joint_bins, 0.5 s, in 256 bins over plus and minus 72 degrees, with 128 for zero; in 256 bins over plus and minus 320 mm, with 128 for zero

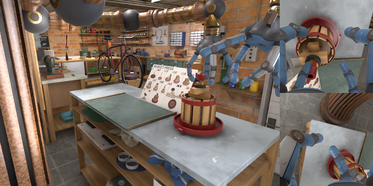R joints 83 111 -103 108 -52 90 138, 456 -498 328, -39 23 -89, 53 85 -1, 27, tips 0 -24 179, 146 0 158, 0 23 179, -146 0 157. L joints -12 90 -88 68 -91 92 -62, 631 -295 279, 0 0 -100, -78 -62 0, 117, tips 0 67 179, 67 0 179, 1 -70 179, -67 0 179. Torso joints 466. Base. Camera -117 -721 439, 61 74 -27, 77 -64 -2

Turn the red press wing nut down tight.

128 128 128 128 128 128 128 35 128 128 128 128 128 128 128 128 128 128 128 128 141 126 129 148 127 130 142 149 128 128 128 128 128 128 127 128 128 128 128 128 128 128 128 128
